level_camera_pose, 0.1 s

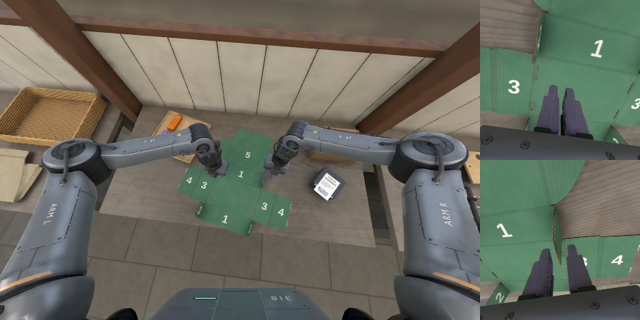R 136 736 208, -20 95 -23, 94 12 -31, 23. L -91 719 211, 9 99 -5, 95 -10 -29, 10. Base. Head 0 69. Camera 840, 0 93 36, 100 0 0
R534684302480595477594512469023 L477680303509599495595490471010 B500500500 E500500

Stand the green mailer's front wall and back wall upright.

R535684304477589460594511469040 L479679288506600493596492472015
